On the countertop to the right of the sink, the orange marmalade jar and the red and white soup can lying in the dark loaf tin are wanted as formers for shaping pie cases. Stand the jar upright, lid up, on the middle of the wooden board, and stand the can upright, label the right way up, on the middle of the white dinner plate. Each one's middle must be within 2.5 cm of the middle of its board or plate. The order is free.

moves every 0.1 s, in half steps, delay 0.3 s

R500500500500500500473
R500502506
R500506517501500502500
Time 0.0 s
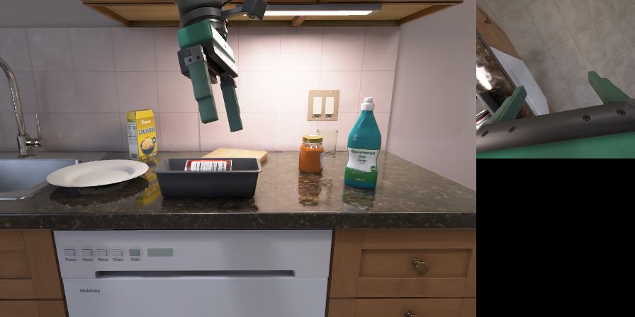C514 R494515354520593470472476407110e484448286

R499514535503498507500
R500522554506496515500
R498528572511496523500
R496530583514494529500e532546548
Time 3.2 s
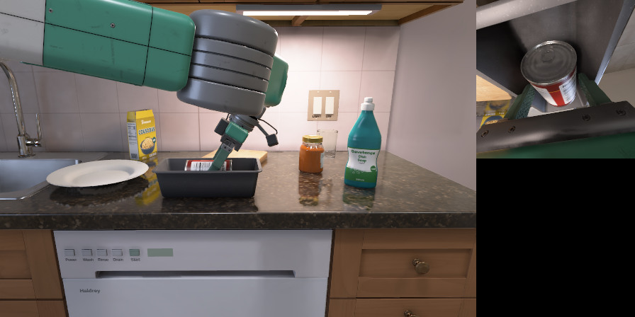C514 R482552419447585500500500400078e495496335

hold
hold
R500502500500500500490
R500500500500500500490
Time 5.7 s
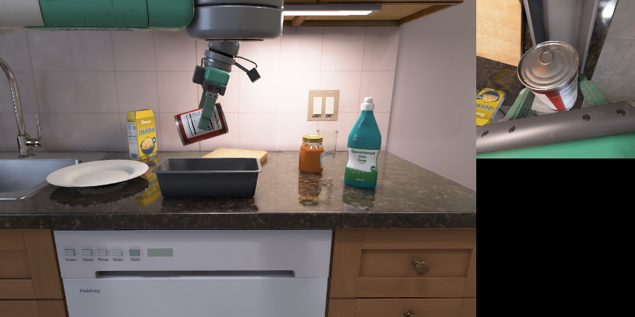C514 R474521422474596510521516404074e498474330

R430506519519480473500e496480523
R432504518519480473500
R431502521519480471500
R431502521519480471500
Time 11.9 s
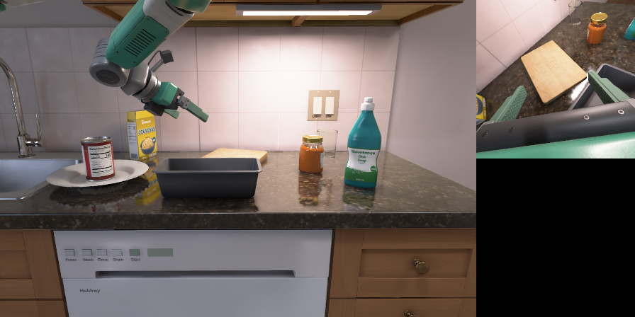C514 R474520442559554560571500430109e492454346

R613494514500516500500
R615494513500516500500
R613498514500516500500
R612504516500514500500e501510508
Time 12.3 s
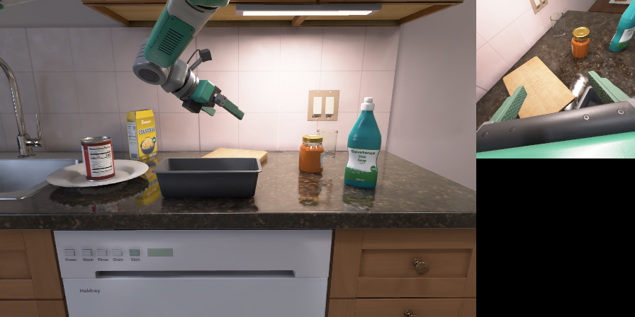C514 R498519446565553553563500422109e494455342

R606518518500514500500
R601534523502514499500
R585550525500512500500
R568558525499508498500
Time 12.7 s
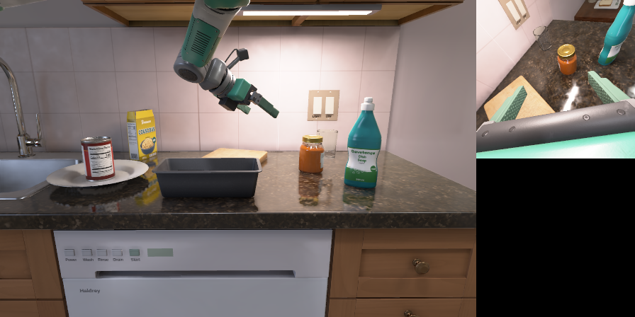C514 R521519449571554546554500416109e494457343

R545552521
R525542514
R510524509
R504510505
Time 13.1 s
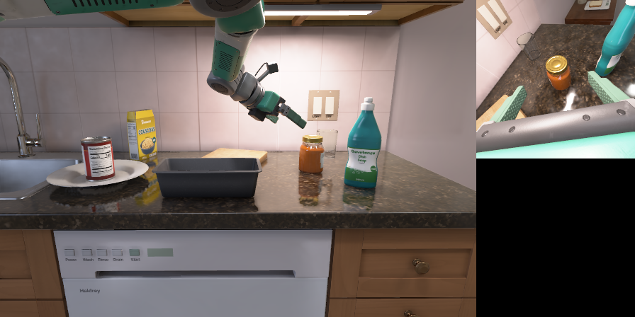C514 R538529453574554540548500412109e494467349

hold
R498502501
hold
R500502500
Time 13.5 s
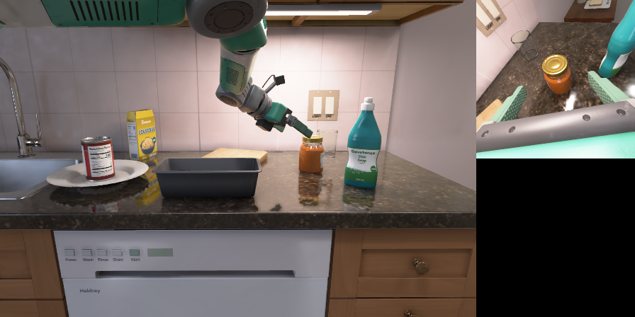C514 R541533455574553540548500412109e494469351

R505506502
R514516508
R526530516
R537544522
R549558526
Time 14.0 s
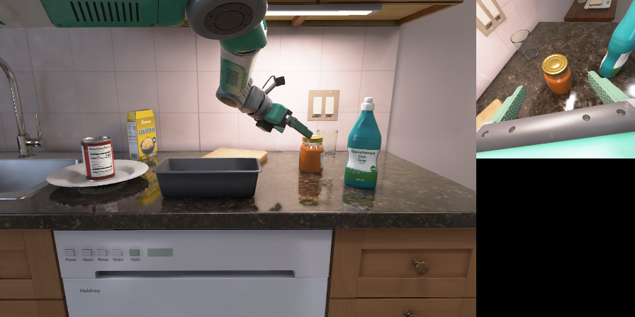C514 R541534455574553540548500412109e494471351

R554562528500500500483
R548556524
R538544520
R529532512
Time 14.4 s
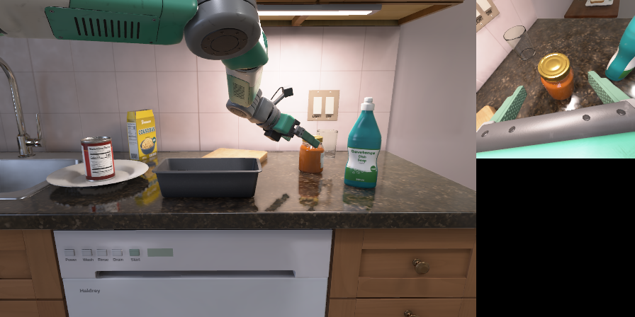C514 R550544460574554540548500412109e491480359

R519522510
hold
hold
R500500500
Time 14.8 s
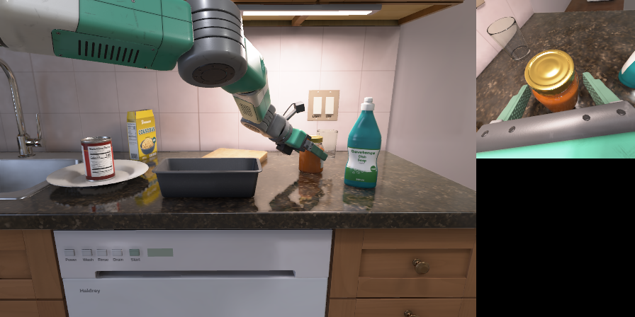C514 R556552463574554540548500412092e489486363

R500500500500500500460
R500500500500500500460
R500500500500500500460
R500500500500500500460
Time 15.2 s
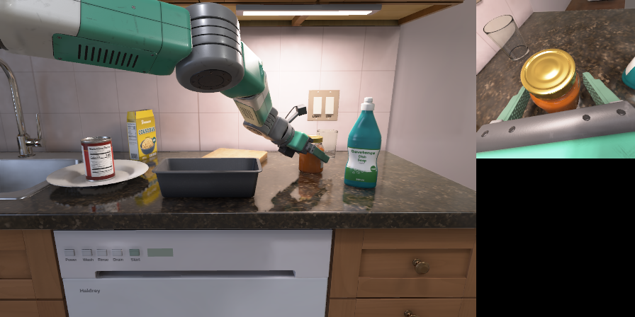C514 R557553464574554540548500412092e488488365

R500500500500500500490
R500500500500500500490
R500500500500500500490
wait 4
R500490500
R498476501e504478499
R491454506502498499500
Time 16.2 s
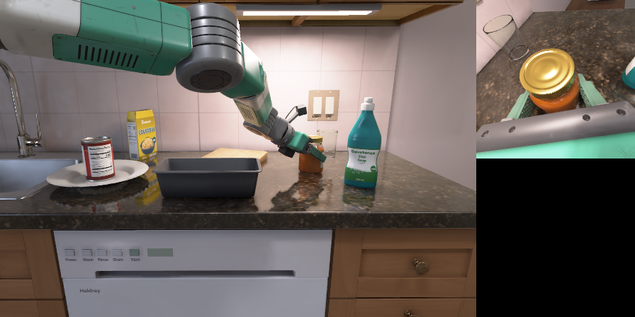C514 R557553464574554540548500412069e488488365

R478438511502494499500
R455436518500486500500
R434444524500478500500
R412464533500472500500
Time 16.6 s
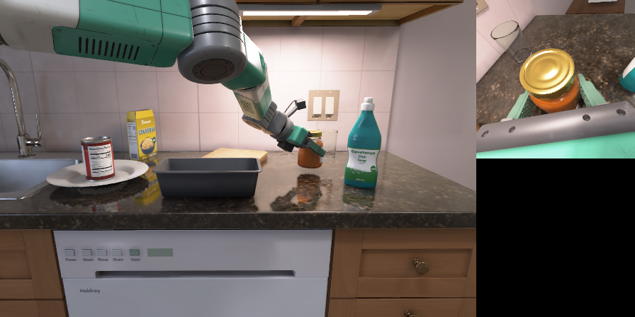C514 R555546464573553542549500413069e489482363

R398480536500470500500
R391490541500470500500e502480493
R392494538500470500500e500486500
R392494538502470499500e499490503
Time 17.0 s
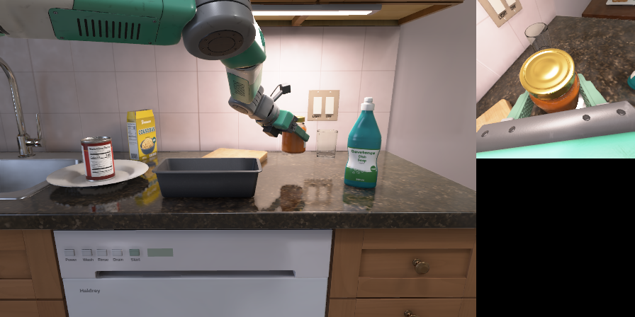C514 R539538470565554554564500423069e491475358

R390496537502470499500e497490508
R388496538500468500500e495492510
R392498536500470500500e494498513
R407504532501476502500e493504516
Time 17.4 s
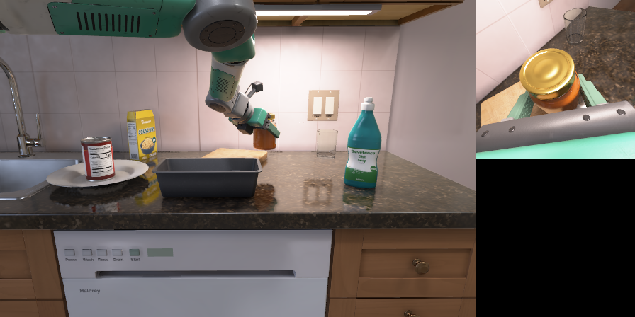C514 R517537477553553566578500438069e491472359

R422510526501484502500e492510518
R450518515500492500500e493512516
R473516508
R493510503
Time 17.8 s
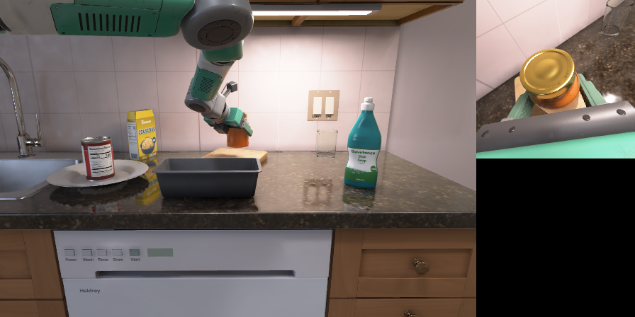C514 R497538483541554574588500452069e490473362

hold
hold
hold
hold
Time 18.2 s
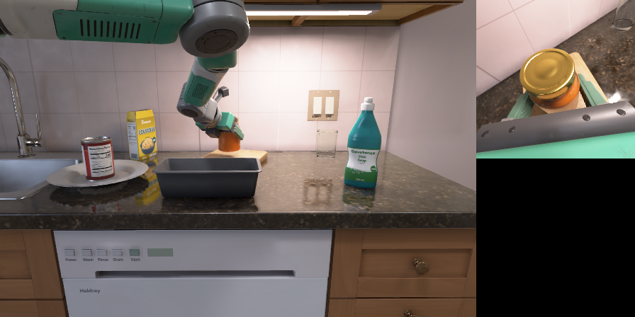C514 R494541484540554574588500453069e489474364

hold
hold
R503498501
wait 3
R500506500
R500514500
R500524500
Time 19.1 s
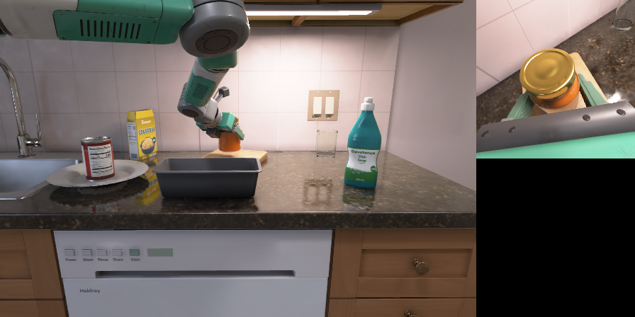C514 R494541484540554574588500453069e489474364

R500526500
R498522501
R498516501
hold
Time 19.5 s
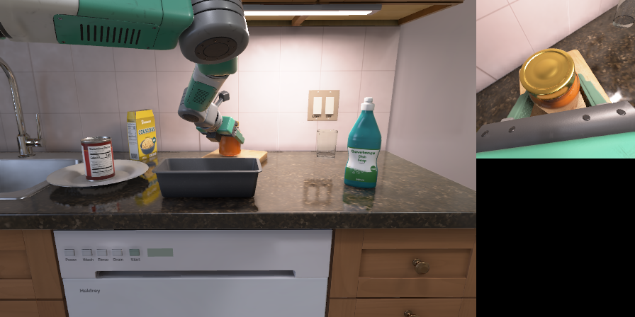C514 R494546484540554574588500453069e489478364

hold
R502502499500500500512
hold
hold
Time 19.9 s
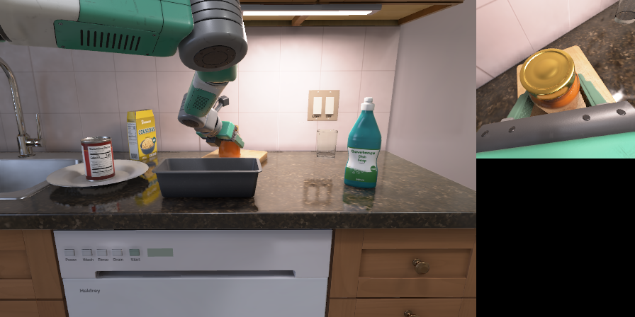C514 R494548485540554574588500453069e489480364

hold
R498500501500500500528
R495496493
R492488484
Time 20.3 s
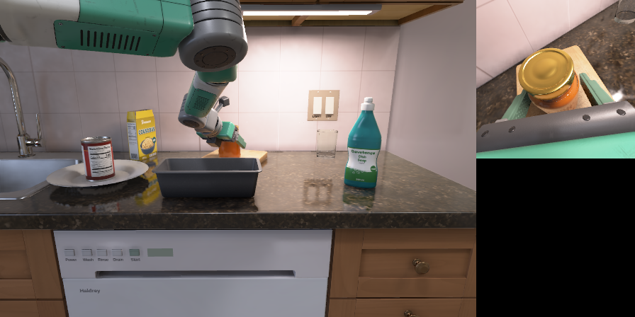C514 R494548485540554574588500453081e489480364

R483476468
R475466454
R466456436
R463448428
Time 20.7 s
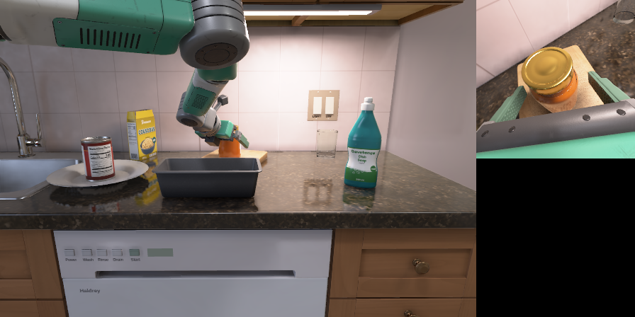C514 R492545481540554574588500453109e490478362

R462450431
R468458441
R478472459
R488482475
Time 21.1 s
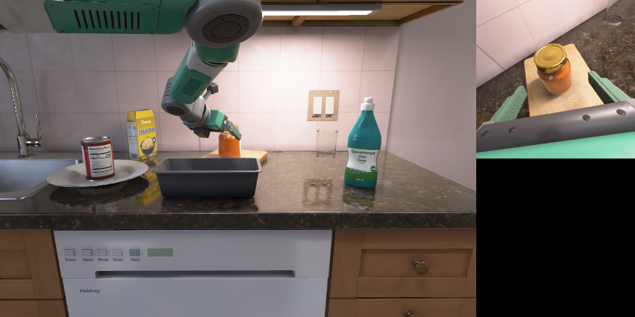C514 R485536468540554574588500453109e494470351

R494492490
hold
hold
R500500500
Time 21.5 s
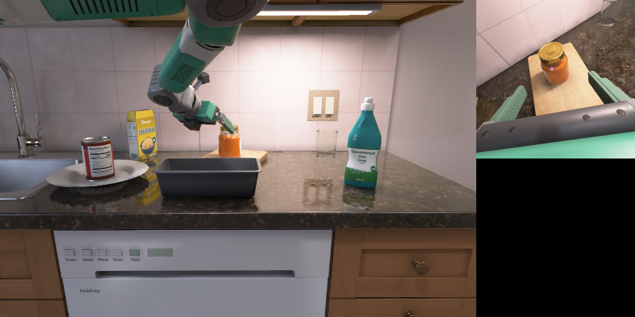C514 R482531462540554574588500453109e494466347

hold
hold
hold
hold
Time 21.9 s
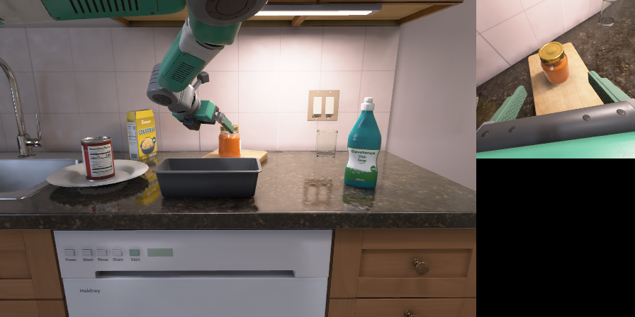C514 R482531462540554574588500453109e494466347

hold
hold
hold
hold
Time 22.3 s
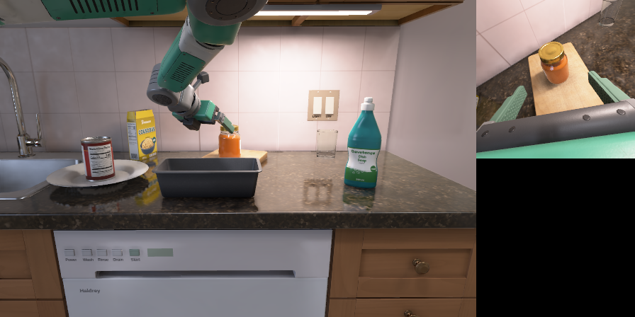C514 R482531462540554574588500453109e494466347

done
